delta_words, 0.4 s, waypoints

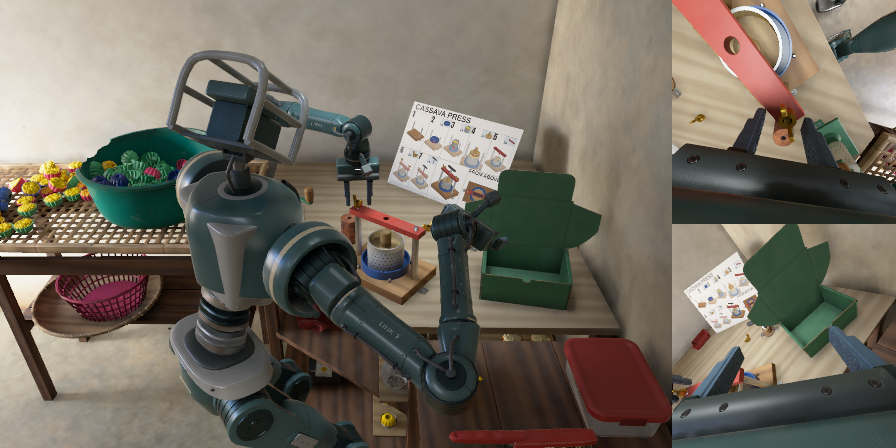R 293 694 1071, 47 48 74, 72 28 -64, 110. L 31 781 1358, 0 100 0, -100 0 -1, 46. Base. Camera 986, -2 53 85, 100 4 0

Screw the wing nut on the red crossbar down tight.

R right 0 L right 31 up 2 away 20 ccw 6 B500500500
